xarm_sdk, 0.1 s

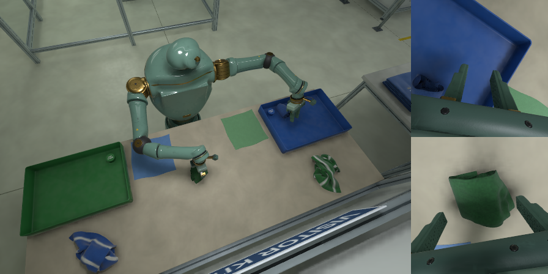R 549 -48 74, -1 0 -100, 100 2 -1, 110. L 478 585 174, 40 13 -91, 33 -94 1, 36. Base. Camera 858 -163 1094, -42 19 -89, 34 94 4
right.set_servo_cartesian([548.8, -47.8, 73.9, -179.4, 0.0, 91.4])
right.set_gripper_position(850)
left.set_servo_cartesian([477.9, 584.9, 174.4, 179.3, -25.0, 19.6])
left.set_gripper_position(279)
base.move(0.0, 0.0, 0.0)

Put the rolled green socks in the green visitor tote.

right.set_servo_cartesian([549.8, -46.6, 54.0, -179.9, -0.1, 92.1])
left.set_servo_cartesian([477.9, 584.8, 174.5, 179.3, -25.0, 19.6])
base.move(0.1, 0.0, 0.0)
